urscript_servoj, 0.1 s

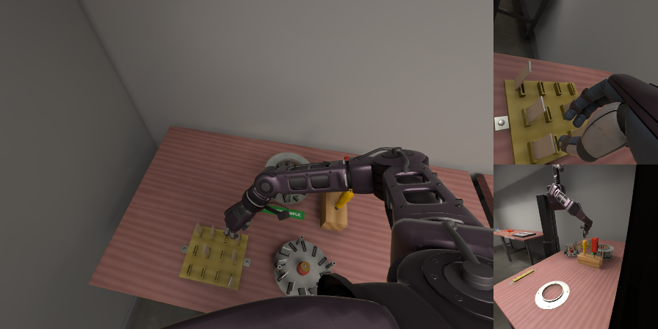R joints 50 40 -95 99 90 -42 -64, 324 -46 137, -2 2 -100, -32 95 2, 17, tips 12 25 104, 20 54 105, 6 54 105, -8 34 55, -18 33 49. Torso joints 909. Base. Head -14 56. Camera 119 -19 797, 54 -13 -83, -23 -97 0
servoj([0.8733, 0.7065, -1.6637, 1.7224, 1.5788, -0.7365, -1.1105])
rq_move(202)
set_thumb([0.012, 0.025, 0.104])
set_index([0.020, 0.054, 0.105])
set_middle([0.006, 0.054, 0.105])
set_ring([-0.008, 0.034, 0.055])
set_little([-0.018, 0.033, 0.049])
set_torso([0.909])
set_base([0.000, 0.000, 0.0000])
set_head([-0.2361, 0.9860])

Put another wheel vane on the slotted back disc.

servoj([0.8623, 0.6511, -1.6557, 1.7211, 1.3930, -0.6471, -0.7901])
rq_move(201)
set_thumb([0.012, 0.024, 0.104])
set_index([0.020, 0.053, 0.105])
